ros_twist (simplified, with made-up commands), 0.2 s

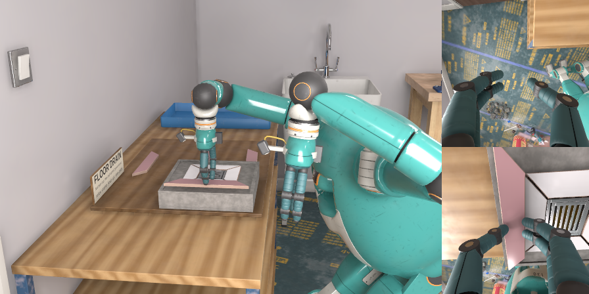R 476 -55 102, 0 -1 -100, -31 -95 0, 22, tips 0 -20 145, 12 19 147, -12 19 147. L 368 399 199, 13 8 -99, -38 -92 -12, 39, tips 0 29 145, 12 -28 147, -12 -28 147. Base. Camera 653 1276 628, -15 -94 -31, -99 17 -2

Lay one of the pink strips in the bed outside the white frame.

right_twist: {linear: {x: 0.003, y: -0.003, z: -0.039}, angular: {x: 0.00, y: 0.00, z: 0.00}}
right_gripper: {position: 0.007}
right_thumb: {thumb_x: 0.000, thumb_y: 0.000, thumb_z: 0.000}
right_index: {index_x: 0.000, index_y: 0.000, index_z: 0.000}
right_middle: {middle_x: 0.000, middle_y: 0.000, middle_z: 0.000}
left_twist: {linear: {x: 0.000, y: 0.000, z: 0.000}, angular: {x: 0.00, y: 0.00, z: 0.00}}
left_gripper: {position: 0.039}
left_thumb: {thumb_x: 0.000, thumb_y: 0.000, thumb_z: 0.000}
left_index: {index_x: 0.000, index_y: 0.000, index_z: 0.000}
left_middle: {middle_x: 0.000, middle_y: 0.000, middle_z: 0.000}
cmd_vel: {linear: {x: 0.000, y: 0.000}, angular: {z: 0.00}}
